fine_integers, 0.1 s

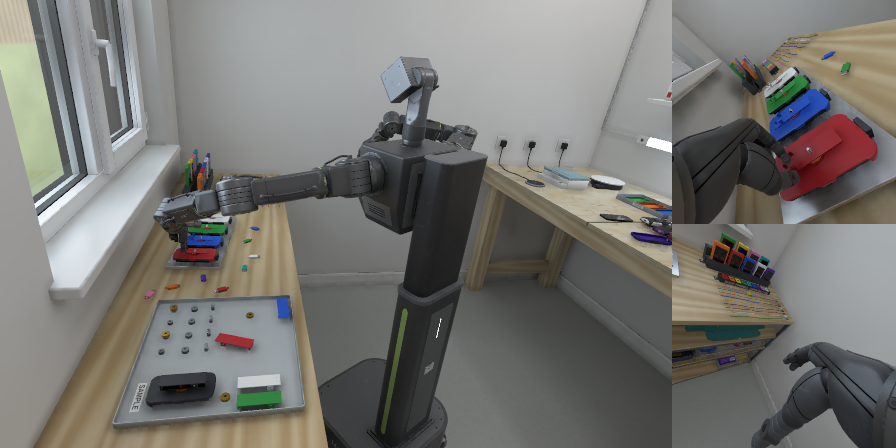R 481 -265 1083, 0 -1 -100, 100 0 0, 81, tips 13 -11 103, 20 90 104, 5 89 105, -8 34 55, -18 33 50. L 520 524 862, 1 -4 -100, -89 46 -3, 5, tips 13 -27 105, 13 -52 106, 5 -37 62, -9 -34 55, -18 -33 50. Base. Camera -668 929 1525, 67 -61 -42, -64 -76 8
48104,-26540,108310,22142,22222,-96,8060,1268,-1073,10316,1998,8955,10389,507,8912,10497,-795,3418,5518,-1798,3288,5015,52046,52376,86171,16270,-26742,627,510,1291,-2675,10457,1302,-5229,10574,536,-3660,6229,-854,-3405,5548,-1797,-3295,5008,0,0,0

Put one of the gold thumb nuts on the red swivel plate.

48094,-26563,108302,22140,22222,-92,8012,1272,-1077,10335,1994,8951,10391,504,8931,10494,-795,3444,5455,-1789,3293,4957,52035,52371,88573,16276,-26773,-103,538,1294,-2655,10460,1281,-5163,10572,531,-3669,6169,-856,-3409,5567,-1769,-3297,5009,-3,-3,0
